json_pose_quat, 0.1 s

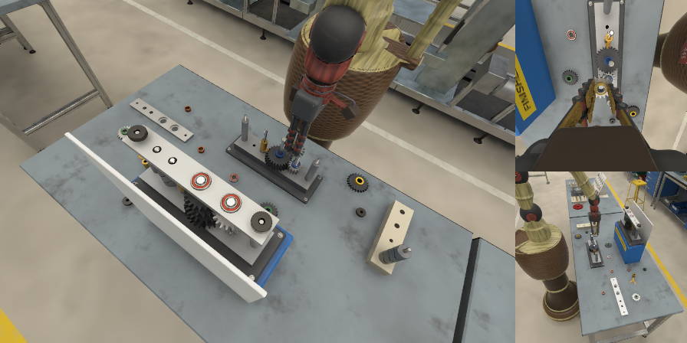R 452 61 206, 0 0 -100, -100 0 0, 25. Base. Camera 839 164 675, -46 -24 -86, -58 81 8
{"arm": {"position": [0.452, 0.061, 0.206], "rotation": [0.002, 0.707, -0.708, 0.001], "gripper": 0.025}, "base": [0.000, 0.000, 0.000]}

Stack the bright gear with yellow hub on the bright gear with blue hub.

{"arm": {"position": [0.431, 0.071, 0.201], "rotation": [0.001, 0.707, -0.708, 0.001], "gripper": 0.000}}
